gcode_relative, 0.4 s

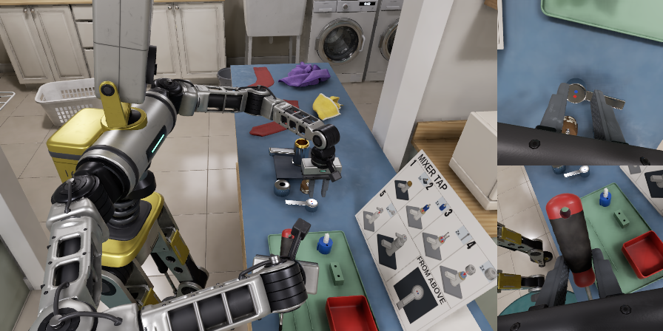R 448 -211 273, 0 71 -71, 100 0 1, 29. L 512 207 107, 0 0 -100, -97 -23 0, 28. Base. Camera 456 -671 882, -14 77 -62, 98 18 0

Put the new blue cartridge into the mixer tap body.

T1 G91 G1 X0.0 Y0.0 Z0.0 A0.0 B0.0 C0.0 S19.2
T2 G91 G1 X21.8 Y-89.1 Z7.7 A0.0 B0.1 C0.5 S28.0
